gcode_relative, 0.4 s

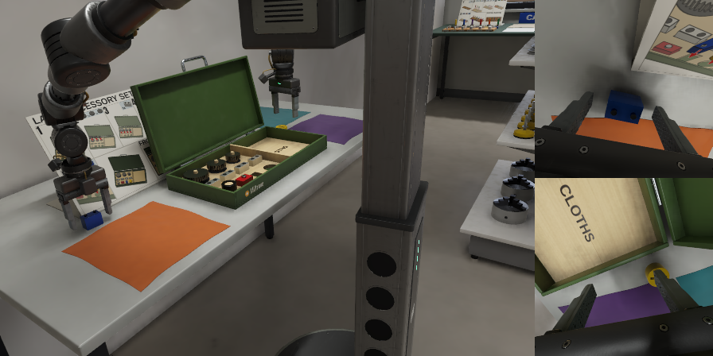R 364 -498 111, 0 1 -100, 94 -33 0, 83. L 589 227 27, 0 0 -100, -27 -96 0, 85. Base. Camera -265 860 530, 43 -80 -41, -89 -44 -7

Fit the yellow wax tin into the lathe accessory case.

T1 G91 G1 X37.3 Y-47.5 Z-28.6 A-0.3 B0.1 C0.0 S85.7
